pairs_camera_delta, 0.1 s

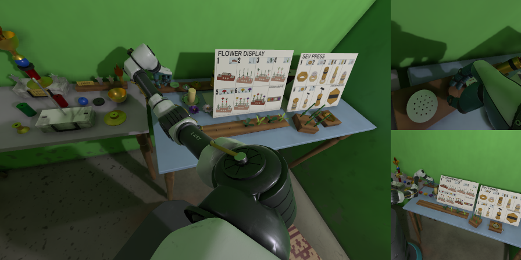R -183 -249 775, -13 59 79, 53 -64 56, 19, tips 15 28 124, 24 62 126, 6 63 125, -10 43 56, -22 42 51. Base. Head -56 47. Camera 521, 13 -59 -79

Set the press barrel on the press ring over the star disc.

position x=-6 y=+0 z=-3 rotation rx=+0.1 ry=+0.0 rz=+0.1 grip=-15 thumb thumb_x=+3 thumb_y=+18 thumb_z=-5 index index_x=-2 index_y=-12 index_z=-4 middle middle_x=+0 middle_y=-9 middle_z=-4 ring ring_x=+0 ring_y=+0 ring_z=+0 little little_x=+0 little_y=+0 little_z=+0 | base forward=+0 left=+0 turn_left=+0.0
